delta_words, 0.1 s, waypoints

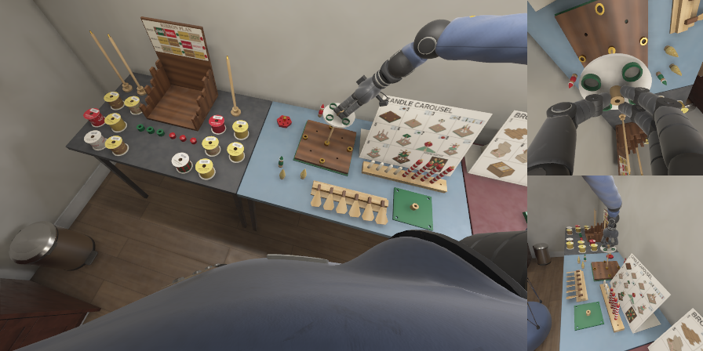R 318 667 676, -38 90 20, -61 -9 -79, 12, tips 0 -17 175, 15 17 177, -15 17 177. Base. Camera 931, 0 88 48, 100 1 0

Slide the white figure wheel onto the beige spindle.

R down 10 away 1 tipaway 0 close 11t500507497i500494498m500494498 B500500500
